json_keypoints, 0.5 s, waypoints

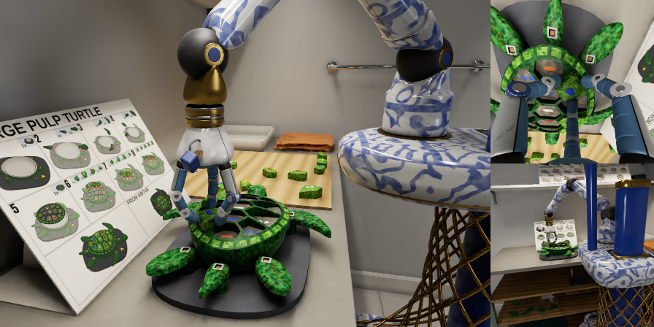R 450 369 908, 1 1 -100, 92 -40 1, 33, tips 0 -26 147, 20 11 146, -20 12 145. Base. Camera 272 847 1149, 22 -93 -29, -97 -23 -1
{"arm": {"points": [448.8, 367.7, 1027.8, 426.3, 379.5, 907.6, 474.7, 358.5, 908.0], "thumb": [0.0, -26.3, 146.5], "index": [20.1, 11.2, 146.0], "middle": [-20.4, 12.3, 145.1]}, "base": [0.0, 0.0, 0.000]}

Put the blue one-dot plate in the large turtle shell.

{"arm": {"points": [448.8, 366.9, 1037.1, 424.9, 379.5, 916.8, 476.2, 357.2, 917.3], "thumb": [0.0, -26.6, 146.7], "index": [23.3, 13.3, 146.0], "middle": [-22.4, 12.9, 146.3]}, "base": [0.0, 0.1, 0.000]}
